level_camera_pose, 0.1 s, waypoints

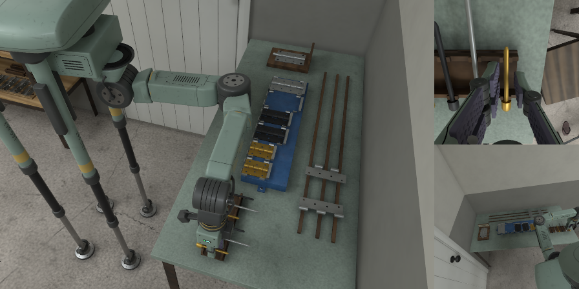R -11 833 384, 0 100 0, -30 0 -95, 18. Base. Camera 869, 0 75 67, 100 0 0
R497708346500600500470500405018 B500500500

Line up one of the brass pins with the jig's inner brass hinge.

hold
